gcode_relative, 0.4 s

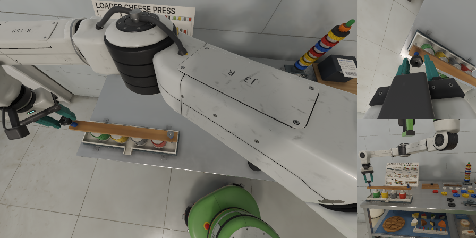R 790 456 179, 0 0 -100, 15 -99 0, 42. Base. Head -24 69. Camera 493 173 583, 33 -15 -93, -41 -91 0

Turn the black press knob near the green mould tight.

G91 G1 X-0.4 Y0.0 Z0.0 A-0.1 B0.0 C9.9 S23.2
